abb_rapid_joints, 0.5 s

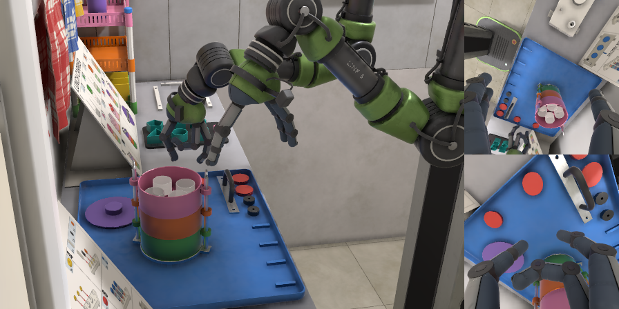R joints -15 0 101 -26 -71 -131, 513 -142 123, 2 6 -100, -86 51 1, 15, tips 0 -28 145, 12 30 147, -12 -22 98. L joints -9 -2 136 -20 -97 -158, 440 199 306, 0 0 -100, 93 37 0, 126, tips 0 79 143, 12 -78 144, -12 -79 144. Torso joints 756. Base. Camera 660 1103 761, -18 -87 -45, -98 19 2
T_ROB_R: MoveAbsJ [-15.4,-0.3,100.8,-26.3,-70.7,-130.7], vmax, fine, tool0;
T_ROB_R: g_MoveTo 15.3;
T_ROB_R: Set_thumb [0.0,-28.4,145.2];
T_ROB_R: Set_index [11.5,30.0,146.9];
T_ROB_R: Set_middle [-11.5,-22.1,97.7];
T_ROB_L: MoveAbsJ [-9.3,-2.3,135.9,-19.6,-97.4,-157.7], vmax, fine, tool0;
T_ROB_L: g_MoveTo 126.1;
T_ROB_L: Set_thumb [0.0,79.3,143.2];
T_ROB_L: Set_index [11.5,-78.1,144.1];
T_ROB_L: Set_middle [-11.5,-78.8,144.4];
Set_torso [755.5];
Set_base [0.0,0.0,0.0];

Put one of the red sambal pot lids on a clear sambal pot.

T_ROB_R: MoveAbsJ [-2.9,-6.4,94.0,-9.1,-50.0,-165.0], vmax, fine, tool0;
T_ROB_R: g_MoveTo 14.8;
T_ROB_R: Set_thumb [0.0,-28.3,145.2];
T_ROB_R: Set_index [11.5,29.9,147.0];
T_ROB_R: Set_middle [-11.5,-22.2,98.0];
T_ROB_L: MoveAbsJ [-9.3,-2.3,135.8,-19.6,-97.4,-157.7], vmax, fine, tool0;
T_ROB_L: Set_thumb [0.0,79.6,143.1];
T_ROB_L: Set_index [11.5,-79.0,144.2];
T_ROB_L: Set_middle [-11.5,-79.0,144.2];
